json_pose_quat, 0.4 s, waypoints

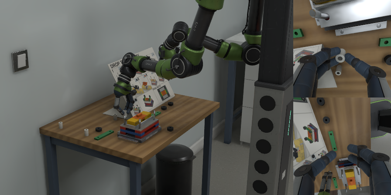R 436 -57 211, 0 1 -100, -99 10 0, 22, tips 0 -20 146, 12 19 146, -12 19 147. L 548 143 71, -1 -9 -100, 26 96 -9, 6, tips 0 12 144, 12 -11 146, -12 -12 146. Base. Camera -606 1761 848, 51 -79 -34, -84 -54 0
{"right": {"position": [0.436, -0.057, 0.211], "rotation": [0.002, -0.669, 0.743, 0.003], "gripper": 0.022, "thumb": [0.000, -0.020, 0.146], "index": [0.012, 0.019, 0.146], "middle": [-0.012, 0.019, 0.147]}, "left": {"position": [0.548, 0.143, 0.071], "rotation": [0.000, -0.132, -0.990, 0.044], "gripper": 0.006, "thumb": [0.000, 0.012, 0.144], "index": [0.012, -0.011, 0.146], "middle": [-0.012, -0.012, 0.146]}, "base": [0.000, 0.000, 0.000]}

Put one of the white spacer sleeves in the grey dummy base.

{"right": {"position": [0.435, -0.057, 0.211], "thumb": [0.000, -0.020, 0.145], "index": [0.012, 0.018, 0.146], "middle": [-0.012, 0.018, 0.147]}, "left": {"position": [0.490, 0.178, 0.161], "rotation": [0.005, -0.135, -0.990, 0.036], "gripper": 0.000, "thumb": [0.000, 0.009, 0.144], "index": [0.012, -0.008, 0.145], "middle": [-0.012, -0.008, 0.145]}}
